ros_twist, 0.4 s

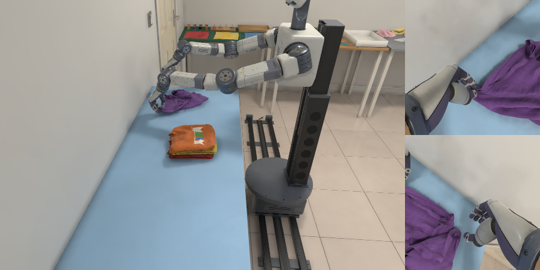R 743 -149 103, -6 7 -100, 99 9 -5, 40, tips 15 19 124, 21 74 125, 4 74 125, -12 74 122, -27 76 109. L 755 108 40, -23 -10 -97, -96 18 21, 0, tips 16 -42 123, 22 -56 125, 4 -55 124, -12 -51 122, -28 -53 110. Base. Camera 428 1546 816, 5 -83 -55, -100 -7 1

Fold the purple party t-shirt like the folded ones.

right_twist: {linear: {x: 0.000, y: 0.000, z: 0.000}, angular: {x: 0.00, y: 0.00, z: 0.00}}
right_gripper: {position: 0.040}
right_thumb: {thumb_x: 0.000, thumb_y: 0.000, thumb_z: 0.000}
right_index: {index_x: 0.000, index_y: 0.000, index_z: 0.000}
right_middle: {middle_x: 0.000, middle_y: 0.000, middle_z: 0.000}
right_ring: {ring_x: 0.000, ring_y: 0.000, ring_z: 0.000}
right_little: {little_x: 0.000, little_y: 0.000, little_z: 0.000}
left_twist: {linear: {x: 0.011, y: 0.055, z: 0.000}, angular: {x: 0.00, y: -0.03, z: 0.00}}
left_gripper: {position: 0.000}
left_thumb: {thumb_x: 0.000, thumb_y: 0.000, thumb_z: 0.000}
left_index: {index_x: 0.000, index_y: 0.000, index_z: 0.000}
left_middle: {middle_x: 0.000, middle_y: 0.000, middle_z: 0.000}
left_ring: {ring_x: 0.000, ring_y: 0.000, ring_z: 0.000}
left_little: {little_x: 0.000, little_y: 0.000, little_z: 0.000}
cmd_vel: {linear: {x: 0.000, y: 0.000}, angular: {z: 0.000}}
